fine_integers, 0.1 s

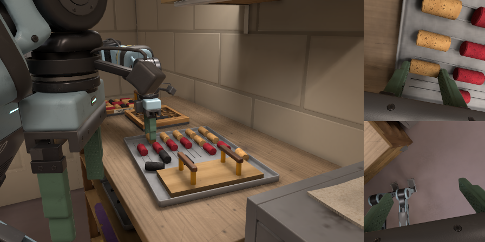R 403 -364 192, 0 0 -100, 0 -100 0, 110. L 426 271 37, 0 -1 -100, 33 -94 1, 48. Base. Camera 510 -666 369, 2 95 -30, 100 -3 -2
40276,-36394,19194,31409,-9,4,11000,42622,27097,3710,30906,5210,-13,4825,0,0,0

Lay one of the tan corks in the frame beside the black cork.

40277,-36376,19238,31411,-9,8,11000,42675,27735,6011,30835,5615,-11,4418,-8,-4,1
